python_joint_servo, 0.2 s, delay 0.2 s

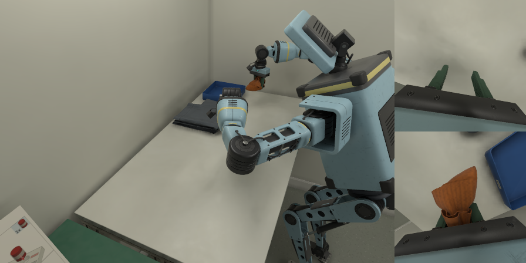R joints 128 31 -98 73 98 -90 -48, 615 -219 138, -1 0 -100, 100 -1 -1, 34. L joints 108 78 -69 129 95 -100 85, 382 359 146, 0 0 -100, 57 -82 0, 56. Torso joints 377. Base. Camera -217 1151 839, 59 -59 -55, -72 -70 -2
right.servo_j([2.226, 0.546, -1.703, 1.277, 1.712, -1.564, -0.835])
right.gripper.move(0.034)
left.servo_j([1.891, 1.366, -1.201, 2.244, 1.651, -1.738, 1.489])
left.gripper.move(0.056)
torso.move(0.377)
base.move(0.000, 0.000, 0.000)

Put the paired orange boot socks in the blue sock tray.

right.gripper.move(0.033)
left.servo_j([1.891, 1.366, -1.201, 2.244, 1.651, -1.738, 1.488])
base.move(0.012, -0.004, 0.038)
